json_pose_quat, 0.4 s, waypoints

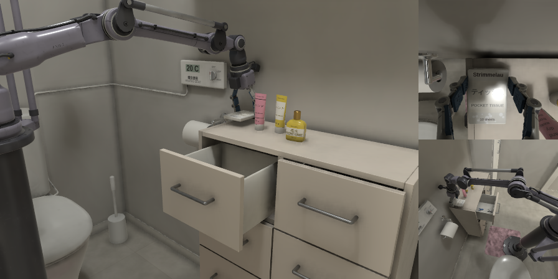R 600 447 231, 20 17 -96, 69 -72 2, 74. Camera 431 -643 475, 3 95 -30, 100 -4 -1
{"arm": {"position": [0.600, 0.447, 0.231], "rotation": [0.040, -0.918, -0.373, -0.126], "gripper": 0.074}}

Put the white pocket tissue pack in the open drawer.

{"arm": {"position": [0.540, 0.416, 0.265], "rotation": [0.034, -0.954, -0.275, -0.113], "gripper": 0.069}}
